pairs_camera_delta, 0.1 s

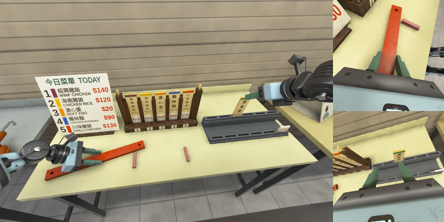R 345 -56 488, -8 4 100, 99 -9 9, 56. L -305 207 567, 66 33 68, 36 65 -67, 39. Base. Head -7 44. Camera 1364, 0 -72 -69

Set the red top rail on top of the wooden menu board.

R: position x=+0 y=+0 z=+0 rotation rx=+0.0 ry=+0.0 rz=+0.1 | L: position x=+0 y=-8 z=-7 rotation rx=-0.1 ry=-0.1 rz=+0.0 grip=-11 | base forward=+0 left=+0 turn_left=+0.0
